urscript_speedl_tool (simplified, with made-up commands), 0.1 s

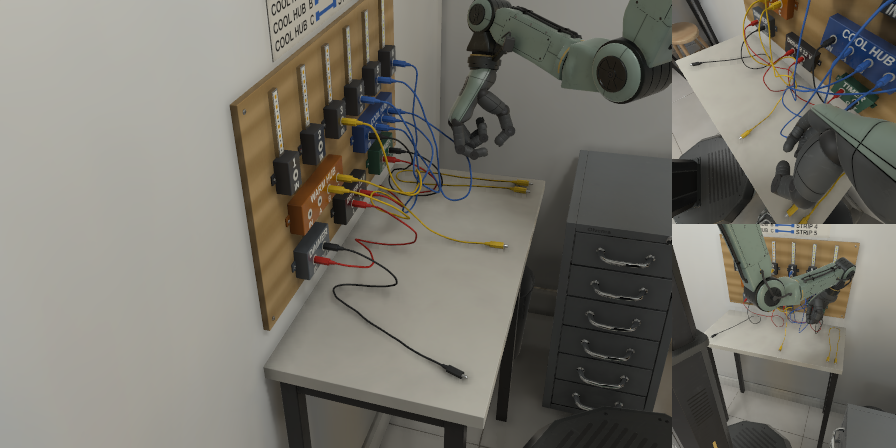R 277 637 1261, 48 82 -31, -88 46 -13, 7, tips 22 37 128, 24 75 131, 8 52 89, -14 48 80. Base. Camera 780, -3 53 85, 100 6 0

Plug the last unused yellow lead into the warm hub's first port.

speedl(in_tool([-0.099, -0.073, 0.033, -0.11, -0.12, -0.93]), a=5)
rq_move(239)
set_thumb([0.000, 0.000, 0.000])
set_index([0.000, 0.000, 0.000])
set_middle([0.000, 0.000, 0.000])
set_ring([0.000, 0.000, 0.000])
set_base([0.000, 0.000, 0.00])
